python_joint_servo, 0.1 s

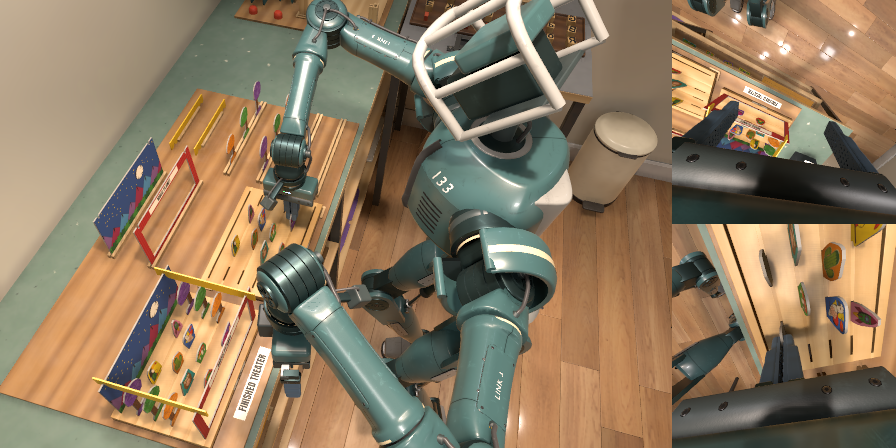R joints 101 31 -115 114 -89 69 5, 389 -100 82, 0 0 -100, 97 -25 0, 2. L joints 123 71 -92 114 -67 112 -133, 350 327 328, 0 0 -100, 0 100 0, 110. Torso joints 376. Base. Camera 314 617 1046, -2 -58 -81, -100 -1 4
right.servo_j([1.769, 0.542, -2.000, 1.985, -1.545, 1.202, 0.087])
right.gripper.move(0.002)
left.servo_j([2.150, 1.243, -1.602, 1.990, -1.170, 1.957, -2.316])
left.gripper.move(0.110)
torso.move(0.376)
base.move(0.000, 0.000, 0.000)

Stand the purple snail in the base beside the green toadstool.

right.servo_j([1.756, 0.539, -2.007, 1.980, -1.558, 1.193, 0.089])
right.gripper.move(0.000)
